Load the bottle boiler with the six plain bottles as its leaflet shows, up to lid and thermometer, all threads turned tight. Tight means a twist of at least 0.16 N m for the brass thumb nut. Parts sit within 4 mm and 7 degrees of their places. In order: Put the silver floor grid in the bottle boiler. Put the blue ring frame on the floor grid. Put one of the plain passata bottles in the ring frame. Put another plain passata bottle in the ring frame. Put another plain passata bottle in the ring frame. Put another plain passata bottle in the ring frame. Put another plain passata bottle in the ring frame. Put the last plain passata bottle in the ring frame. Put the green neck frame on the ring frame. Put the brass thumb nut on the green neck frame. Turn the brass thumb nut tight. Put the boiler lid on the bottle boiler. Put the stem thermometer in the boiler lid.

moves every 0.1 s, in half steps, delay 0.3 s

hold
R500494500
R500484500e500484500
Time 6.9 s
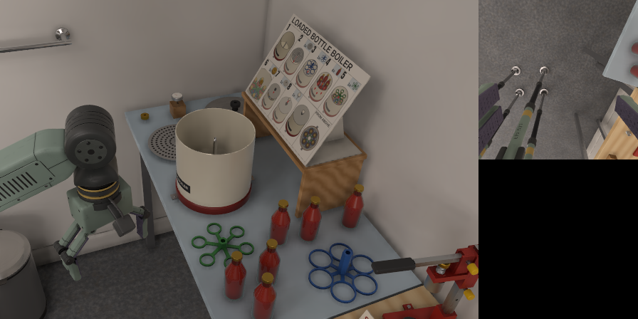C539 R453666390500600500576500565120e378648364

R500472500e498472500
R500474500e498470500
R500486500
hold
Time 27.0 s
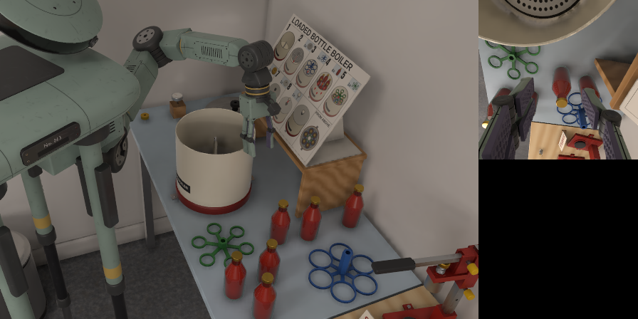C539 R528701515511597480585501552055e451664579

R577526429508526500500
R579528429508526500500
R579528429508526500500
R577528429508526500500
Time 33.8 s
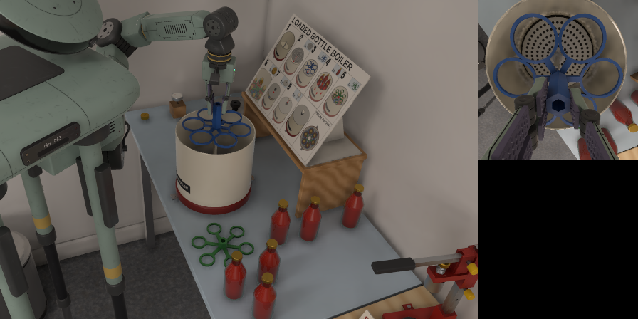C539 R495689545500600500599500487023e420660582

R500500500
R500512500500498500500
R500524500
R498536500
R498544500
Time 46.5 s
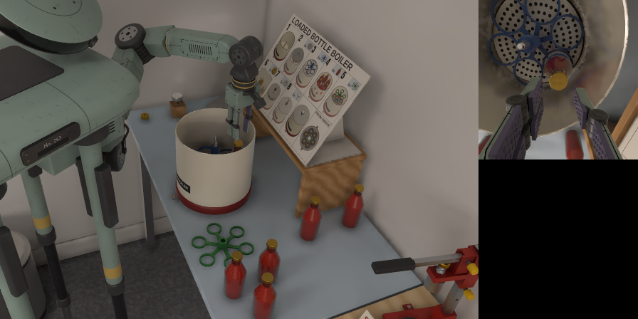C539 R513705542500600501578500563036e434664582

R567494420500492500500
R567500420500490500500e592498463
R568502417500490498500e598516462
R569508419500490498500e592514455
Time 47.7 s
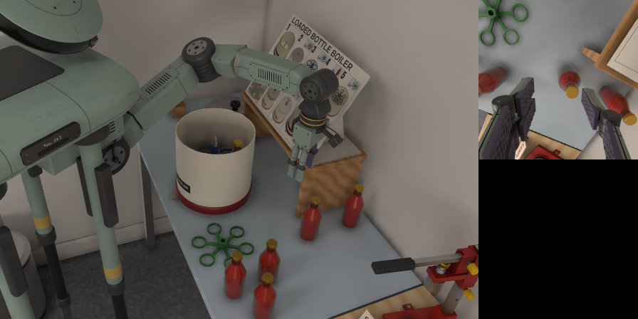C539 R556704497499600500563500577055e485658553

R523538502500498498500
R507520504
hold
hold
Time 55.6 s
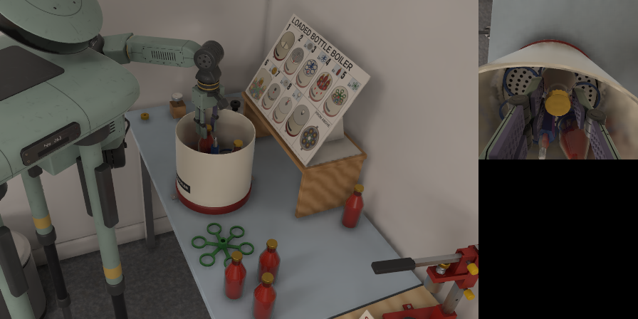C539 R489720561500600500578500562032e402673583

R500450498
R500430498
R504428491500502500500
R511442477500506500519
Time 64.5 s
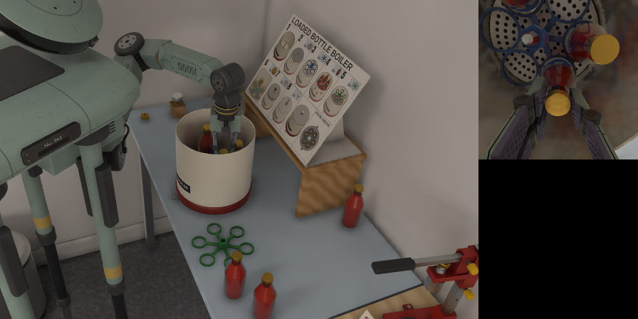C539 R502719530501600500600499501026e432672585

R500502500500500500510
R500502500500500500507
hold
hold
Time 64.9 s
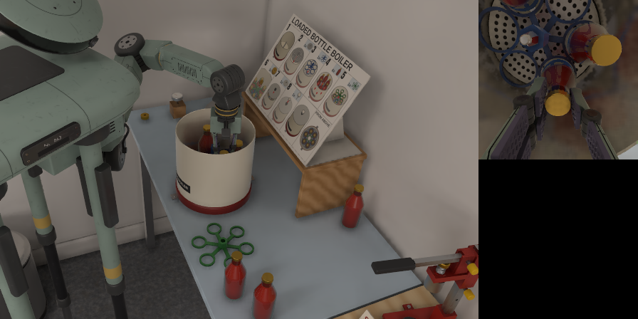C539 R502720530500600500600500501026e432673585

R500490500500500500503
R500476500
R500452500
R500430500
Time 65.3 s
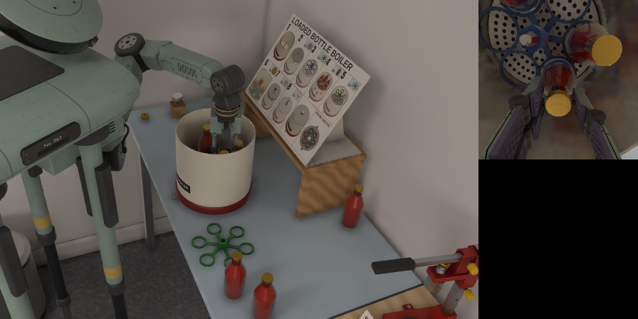C539 R502720530500600500600500501033e432673585

R501422487500502500500
R503430468500506502500
R506446441500512502519
R509470411500516500500
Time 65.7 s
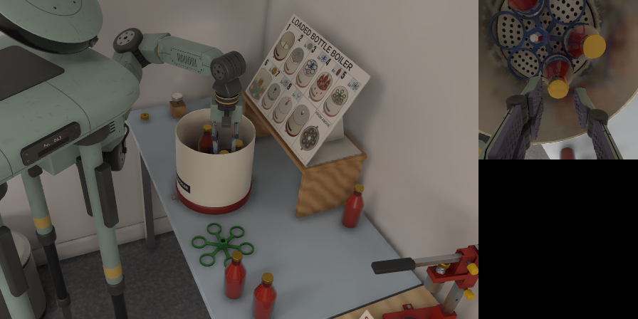C539 R502709530501600500600499501036e432668584

R512490392500518500500
R513502386500518500500
R513510386498518500500e597488458
R511514386498520500500e606506455
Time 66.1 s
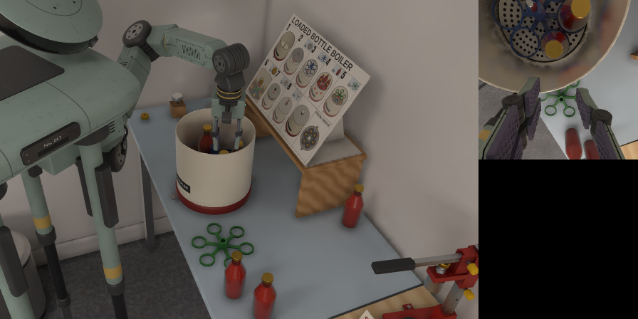C539 R503699515500600501600500492045e441660580

R512516388498520500500e606508447
R513514388498520500500e608518438
R513516386498520499500e604516429
R513518388498518499500e588502421
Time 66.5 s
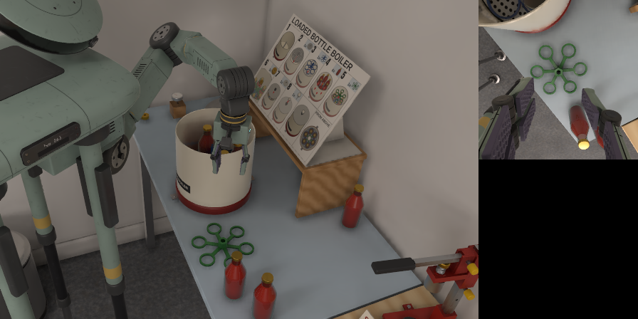C539 R506701491500600501598501478055e461656570

R512518392500518498500e576496415
R512520390500518500500e585524409
R513528394498516500500e577532411
R512540398498516500500e563528414
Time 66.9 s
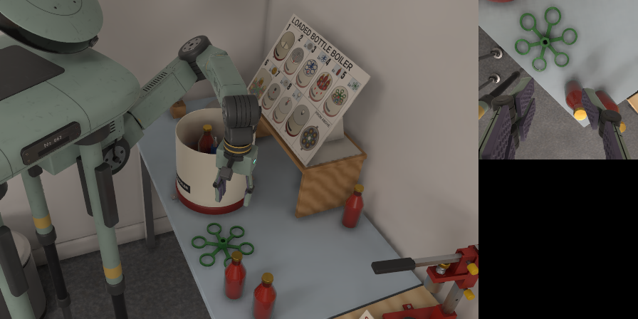C539 R509705467500600501594500465055e483658555

R509544421498514499500e539516435
R505540455498508499500e522514464
R503530481498504499500
hold
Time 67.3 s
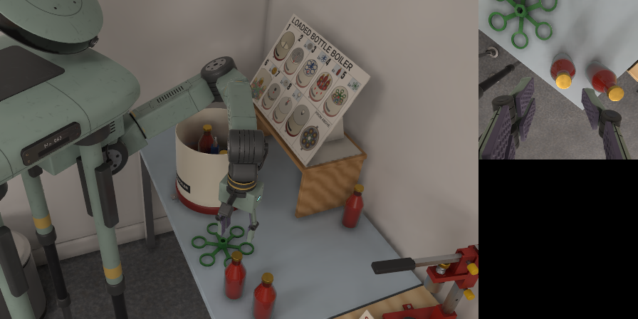C539 R511711445499600501589501454055e498662535

hold
hold
hold
R501508506
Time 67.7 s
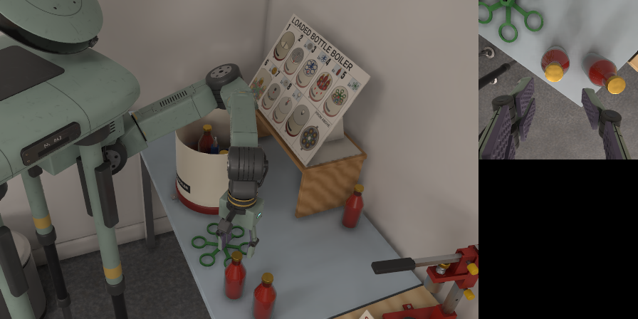C539 R512716441500600500587500451055e502664530

R502520510500500500484
R501536514
R502546518
R501550514
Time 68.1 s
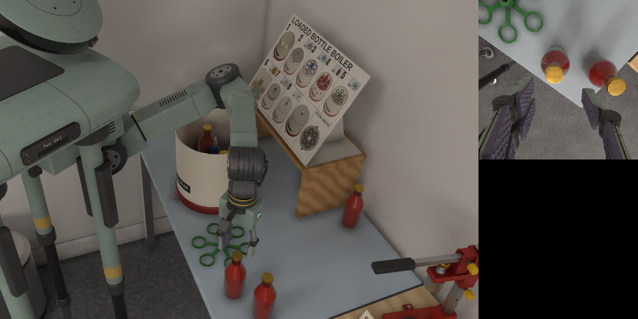C539 R512717441500600500587500451055e502664531

R500546508
R500536502
R500524500500500500478
R500512500
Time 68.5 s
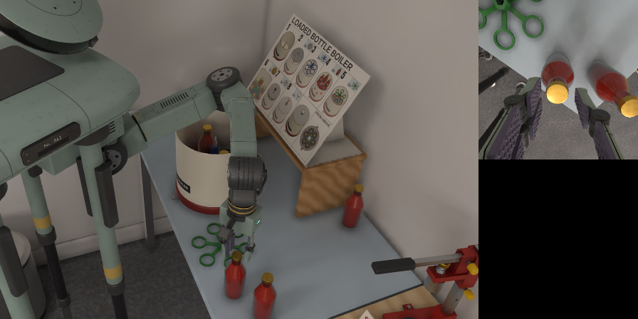C539 R512727445500600500587500451039e502669534

R500506500
hold
hold
hold
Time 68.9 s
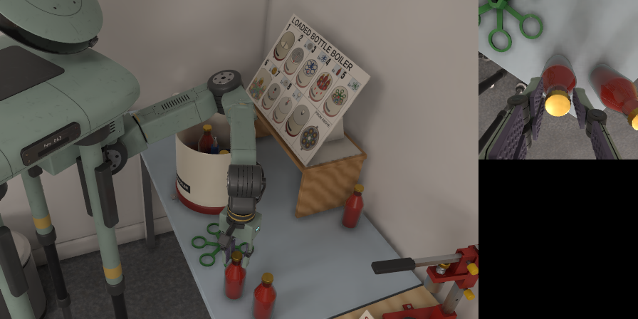C539 R512732445500600500587500451030e502671535

hold
R500486502
R498466507500496500500
R491438521500486500500
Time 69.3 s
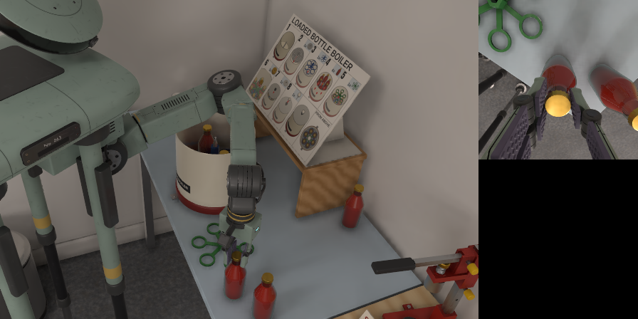C539 R512732445500600500587500451026e502671535

R483416539502476500500
R477412557500468500500
R474412570500464500500
R471418575500462500500
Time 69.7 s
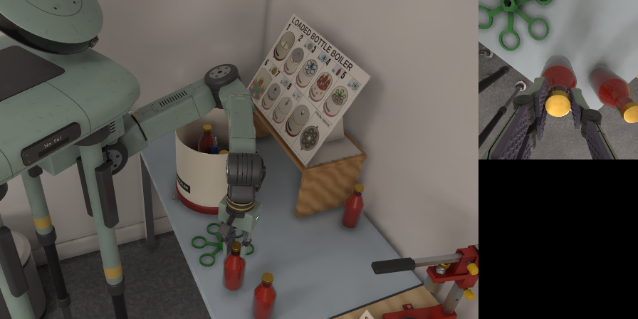C539 R511723448500600500590500457026e500668537

R471424573502462500500
R473430573502462500500
R473430573500460500500
R472432571500460500500
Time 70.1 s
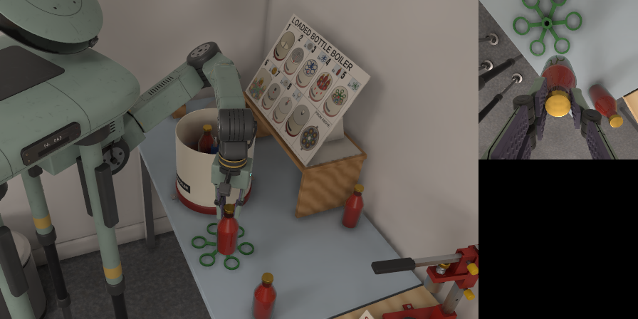C539 R505705462500600499598500482026e489659549

R474436568502460500500
R475436566502458501500
R475438566500460502500
R476440568500460500500
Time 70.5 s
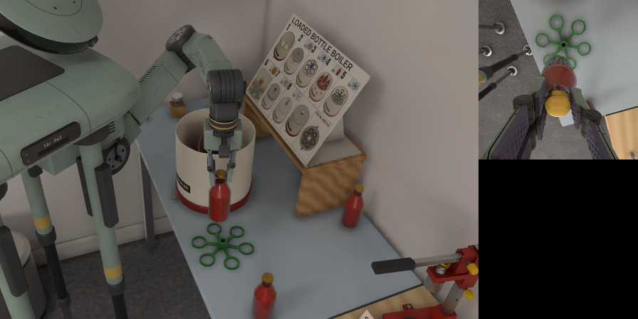C539 R499691477500600500599500510026e474653560

R476442568500460500500
R476444568500460500500
R476450572500460500500
R476458578500460500500e432504525
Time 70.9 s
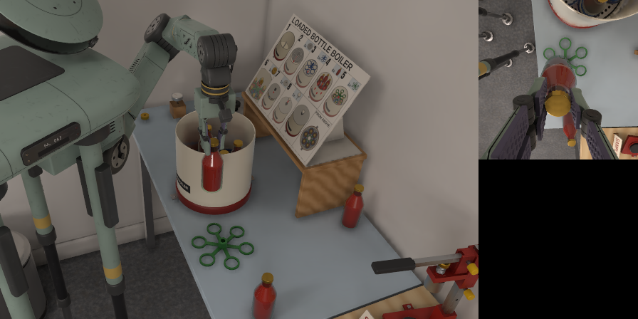C539 R495680490500600500594500535026e458649567

R475466582500460500500
R474478589500462500500
R474488595500460502500e412514520
R474498603500460502500e396508511
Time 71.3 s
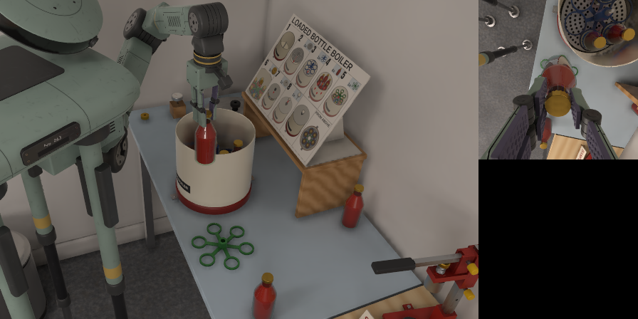C539 R489669507500600499577500564026e443648572

R473504608502462500500e387504503
R475510607502464500500e395508499
R476516596502470500500e417512496
R483516572500478500500e442514498
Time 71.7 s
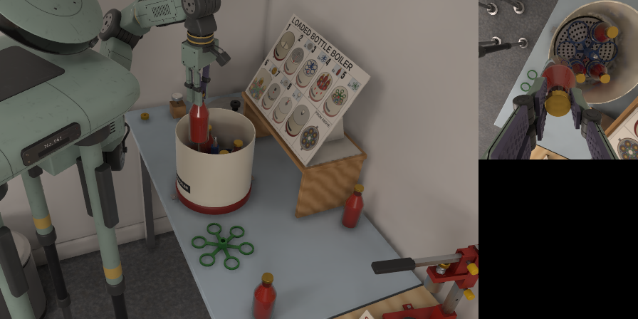C539 R483668528500600499556501583026e425651577

R489512546500486500500e467510500
R496506524
hold
hold
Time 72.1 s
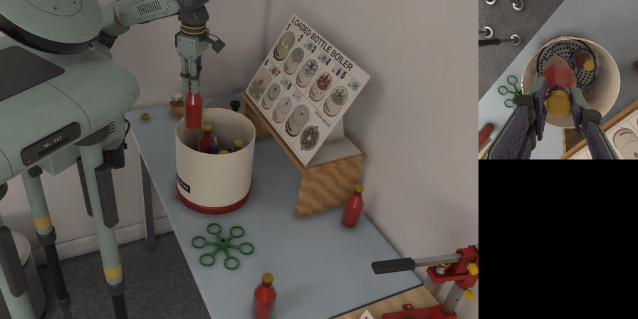C539 R479671546500600499538500592026e407653577

hold
hold
R500510500
R500526500
R500548500e484516504
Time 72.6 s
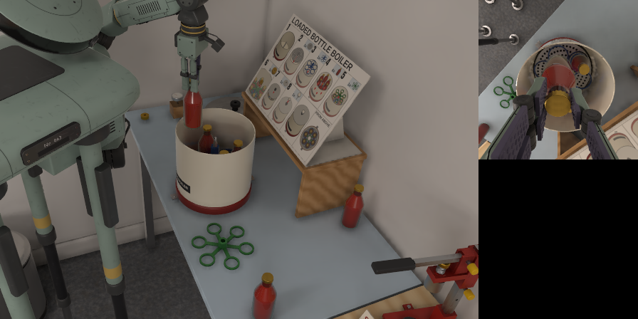C539 R478672547500600500537500593026e405654577

R500564500e468506494
R498582500e467516498
R498590500e477530508
R500592500
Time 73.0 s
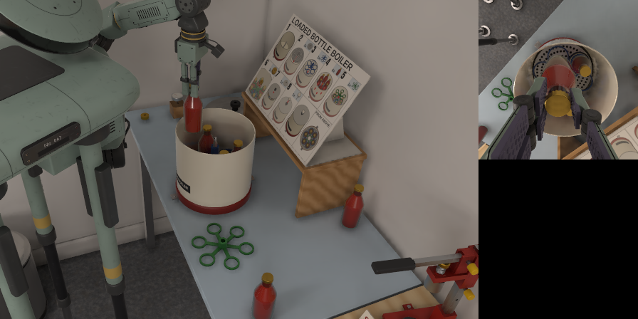C539 R478678548500600500537500593026e403657578

R500584500
R500566498
R500548498
R500538500
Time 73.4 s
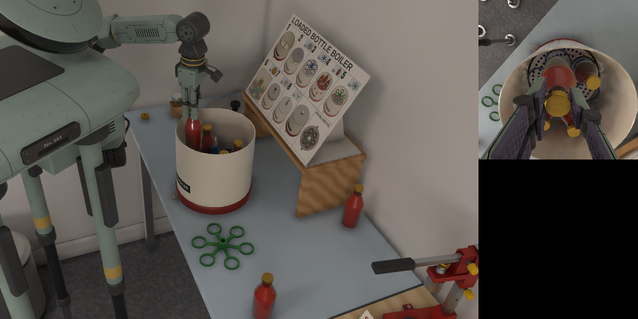C539 R478697548500600500537500593026e398662579

R500538500
R500544500
R500546500
R498536500
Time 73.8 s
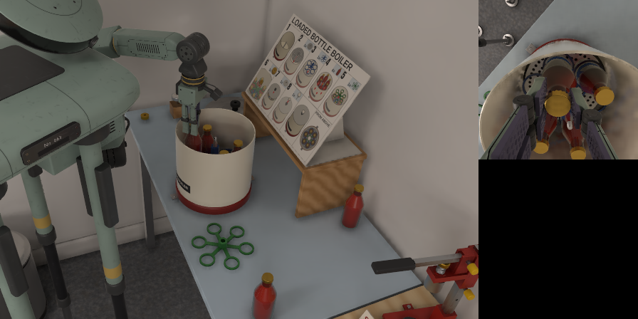C539 R478709547500600500537500593026e397668580

R500524498
R500510500
hold
hold
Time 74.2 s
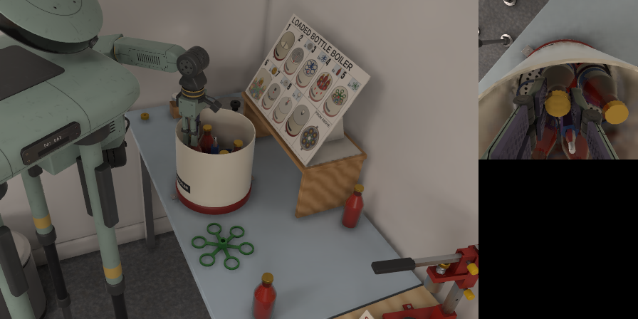C539 R478719548500600500537500593026e396672581

R500500500500500500510
R500500500500500500507
hold
hold
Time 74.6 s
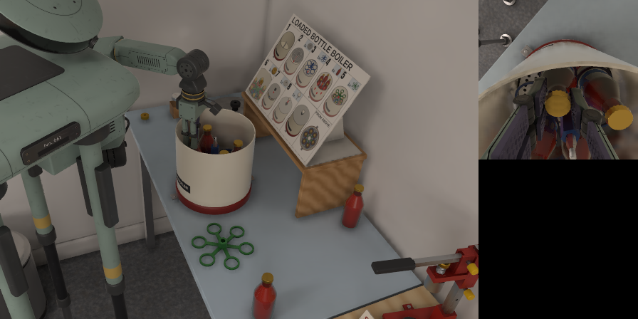C539 R478720548500600500537500593026e396673582

R500492500500500500503
R500476500
R500456498
R500436500
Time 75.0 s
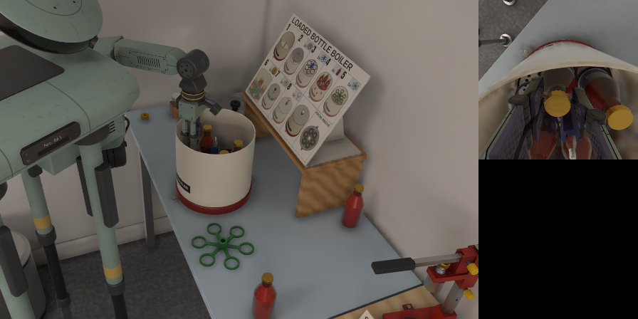C539 R478720548500600500537500593033e396673582

R502428493500502500500
R508436482500506502500
R519454458500512502519
R530468431500518500500
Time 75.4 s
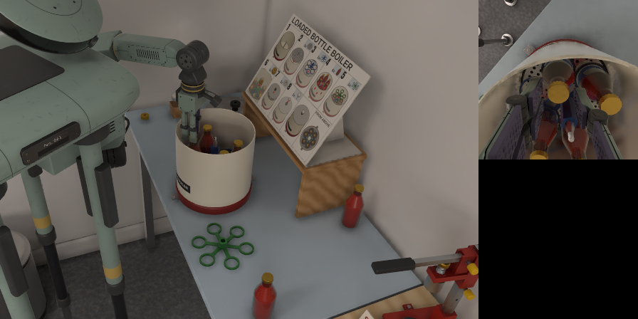C539 R478712547500600500537500593036e396669581

R539478408500524500500
R542490401500526500500
R545496398498526500500
R543502399498526500500e623492497
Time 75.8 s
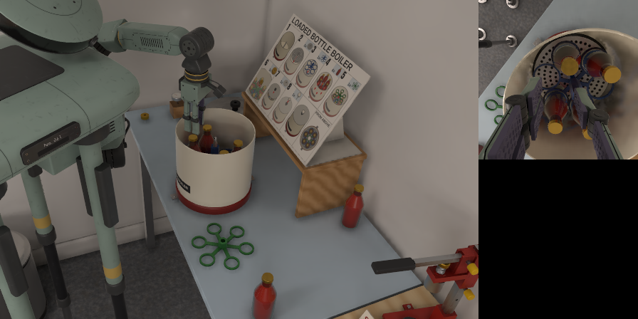C539 R482701539500600500545500589039e405661580

R544504396498528500500e636504493
R543506399498530499500e638516484
R543506397500530498500e633506469
R543510399500530498500e632512459
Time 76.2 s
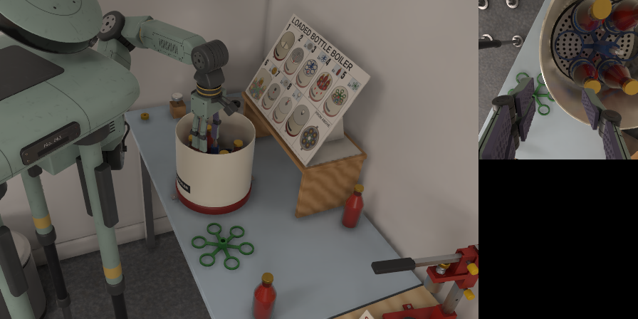C539 R491699517499600501561500579055e427654579

R543510401498530500500e628516450
R545512398498532500500e617510438
R544512396498530499500e600498428
R543510399500530498500e591500426
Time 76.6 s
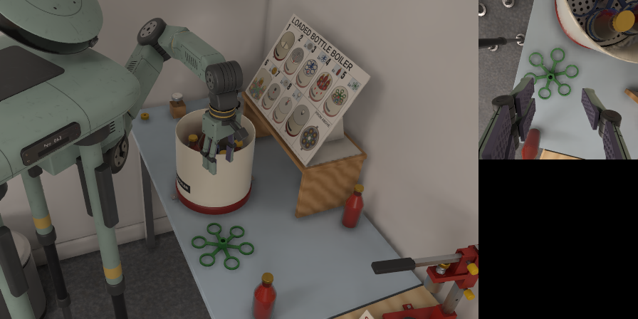C539 R500701496500600501577500564055e456655572

R543510401500530498500e600526420
R545512400498530499500e592532415
R545514400498528499500e575520413
R543514399500528498500
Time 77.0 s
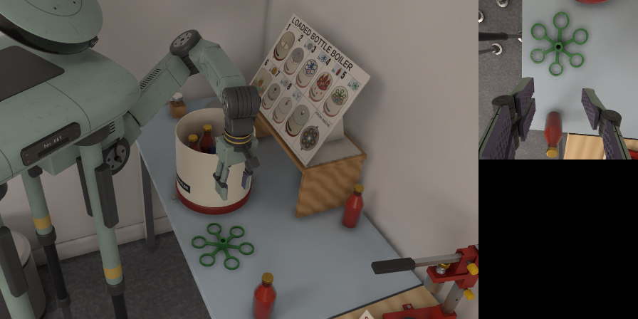C539 R509703474499600501589500545055e479656557

R543516399500528498500
R545518400498526499500
R544524405498524499500
R540534412498524499500
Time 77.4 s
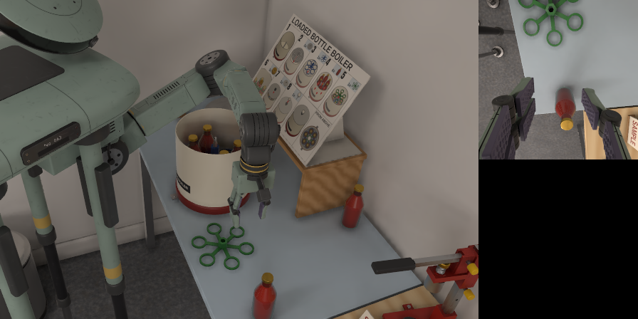C539 R518705453499600501597500526055e496660538

R532540430500520498500
R521536460500512498500
R512526483498506499500
hold
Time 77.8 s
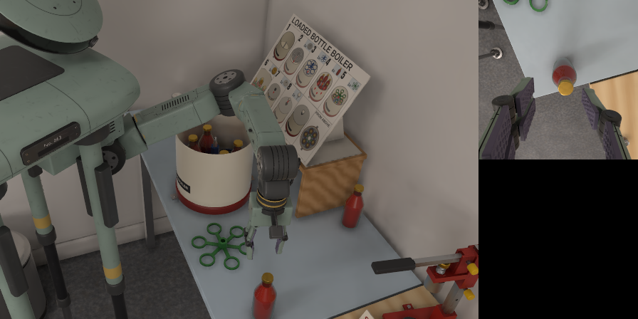C539 R527711432499600501600501507055e505664518

hold
hold
R501510504
R500520508500500500484
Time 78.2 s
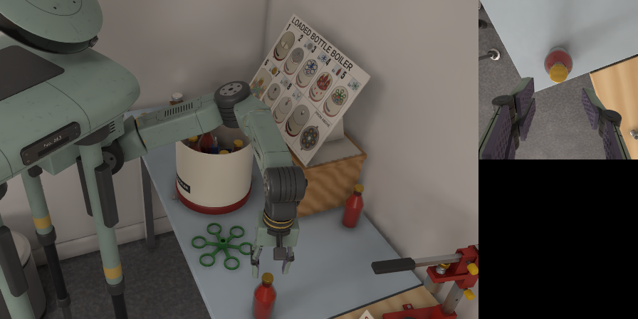C539 R530716426500600500600500501055e508667513

R499536513
R499546515
R501550512
R500548508
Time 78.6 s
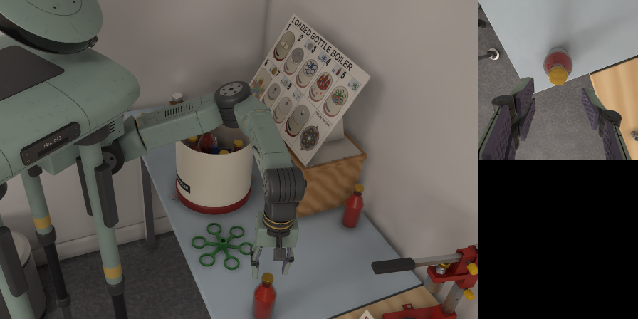C539 R530718427500600500600500501054e508668514

R500538502
R500524500500500500478
R500512500
R500506500
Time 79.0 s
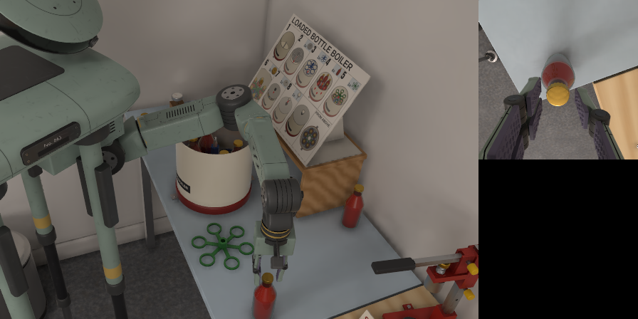C539 R530728430500600500600500501039e508672517

hold
hold
hold
hold
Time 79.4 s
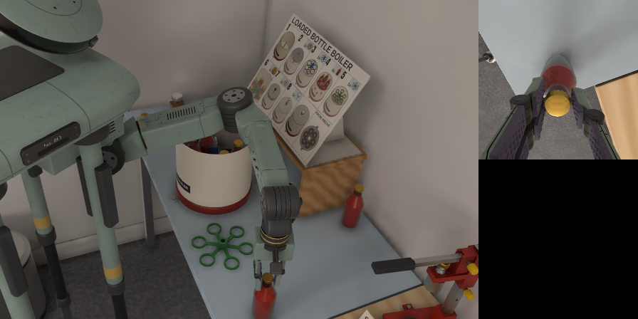C539 R530732430500600500600500501026e509674517

R500486502
R498468507500502500500
R489442523500504500500
R479424542500506500500
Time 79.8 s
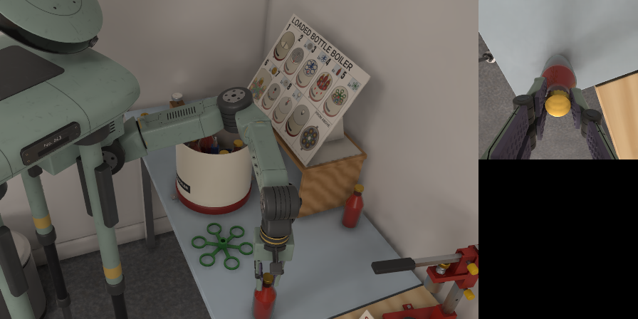C539 R530732430500600500600500501026e509674517

R474420560500508500500
R467422574500512500500
R464430581500512500500e465480568
R463432583500512500500
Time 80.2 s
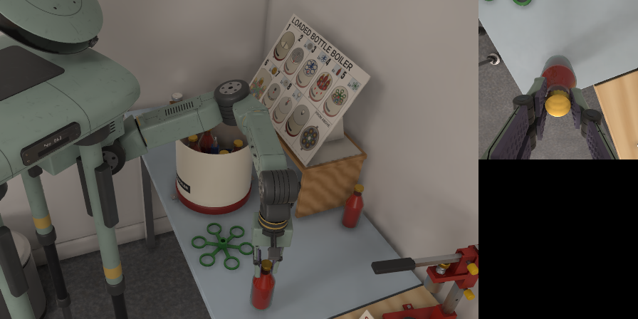C539 R528722434500600500600500499026e506669522

R463434583502512501500
R463434583502514501500
R463436583500514500500
R463436585500514500500
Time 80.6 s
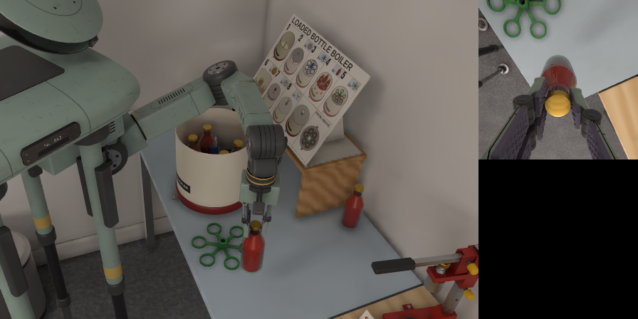C539 R521706451500600499600499490026e499664537

R462436588500514502500
R462436588500514502500e430476560
R462436588500514500500e426476557
R460436588502516500500e422474552
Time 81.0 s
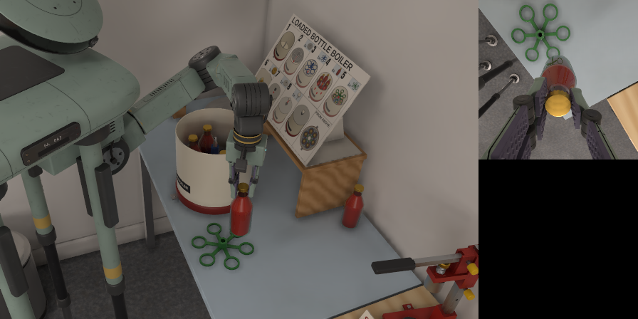C539 R513693468501600500598499480026e489661551

R460438590502516500500e415474550
R462442588500514502500e412474544
R460446590500514502500e401474541
R461454594500514500500e382470537
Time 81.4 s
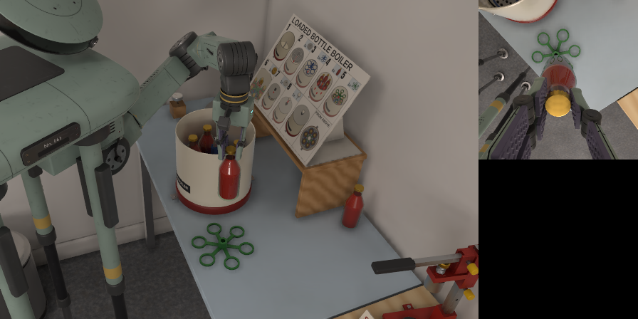C539 R504680487501600500595499470026e474657563

R459466601500512500500e368474535
R459480603500512500500e369484528
R460500596502512500500e382500523
R460514590502510500500e394512520
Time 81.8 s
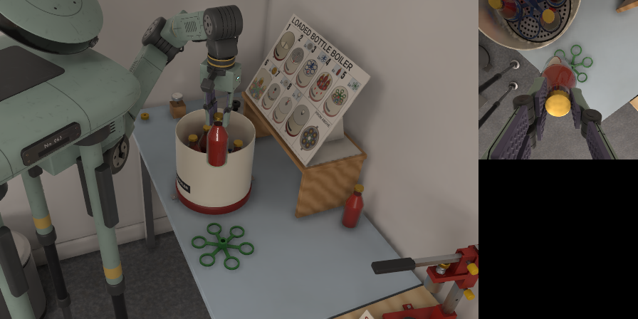C539 R496669506500600500592500460026e452652572

R471520565500506502500e427518514
R483518539500504502500e459518510
R492512518e483512506
R497502505e495504503
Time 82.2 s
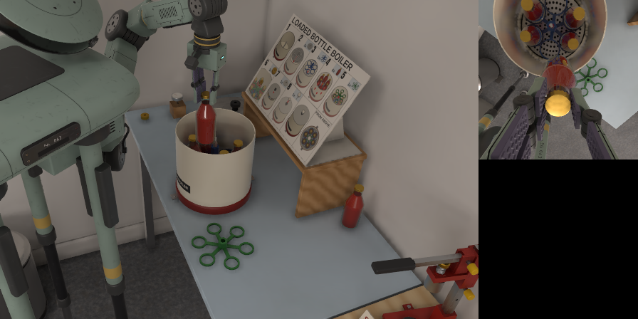C539 R487669527501600500588499453026e427652577

hold
hold
R502510500
R500526500
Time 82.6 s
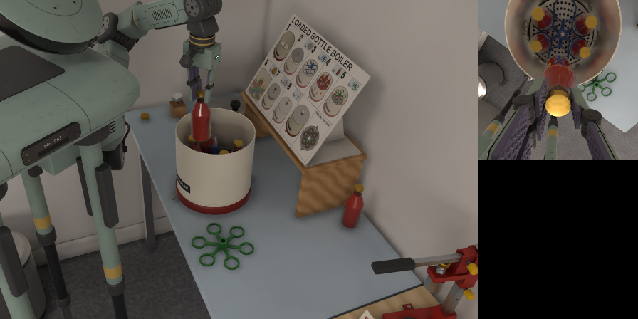C539 R485672532500600500587500451026e422654579

R500548500e483516508
R500566498e465504500
R500582498502500500500e466512504
R500590500e481532513
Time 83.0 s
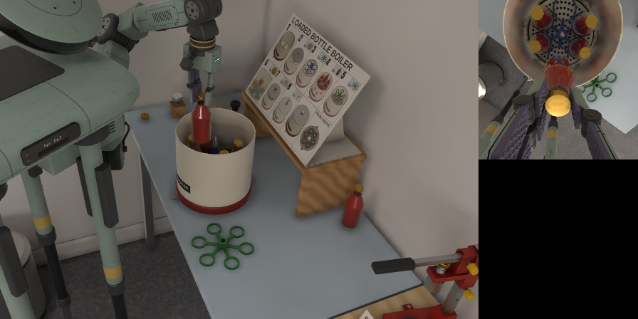C539 R485674532500600500587500451026e422656580

R500592500e490542517
R498584500e492540516
R498564500e495530512
R500548500e496524509
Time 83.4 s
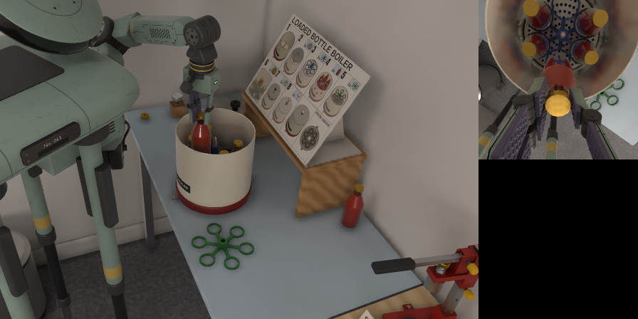C539 R485692532501600501587500451026e416660581

R500540500e496520507
R500538500e497516505
R500544498
R500548498
